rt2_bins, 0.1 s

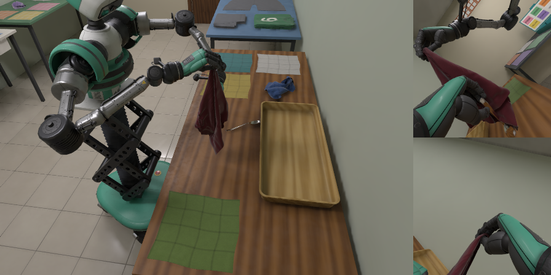R 533 -167 1222, 71 41 -57, 49 29 82, 0, tips 15 55 118, 24 53 125, 4 55 125, -12 49 122, -27 51 109. L 502 -131 1001, 11 -65 -76, 14 76 -63, 21, tips 15 -30 124, 21 -65 125, 4 -66 125, -12 -63 122, -28 -65 109. Base. Camera 652 -1044 1680, -14 74 -66, 99 16 -3

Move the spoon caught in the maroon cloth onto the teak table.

0 128 128 128 128 128 128 255 128 128 128 128 128 128 128 128 128 128 128 128 128 128 128 128 128 127 128 128 128 208 128 128 128 128 128 128 128 128 128 128 128 128 128 128 128 128 128 128
